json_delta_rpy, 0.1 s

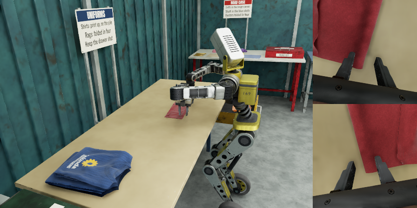R 392 -152 851, 5 4 -100, 99 11 5, 42. L 364 92 850, 5 -2 -100, -99 -12 -4, 42. Base. Camera -182 1711 1620, 40 -84 -37, -91 -41 -5

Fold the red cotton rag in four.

{"right": {"position": {"x": 1.5, "y": 0.0, "z": -0.6}, "rotation": {"roll": -0.2, "pitch": 0.4, "yaw": 0.0}}, "left": {"position": {"x": 1.4, "y": 0.5, "z": -1.0}, "rotation": {"roll": 0.2, "pitch": 0.3, "yaw": -0.2}}}
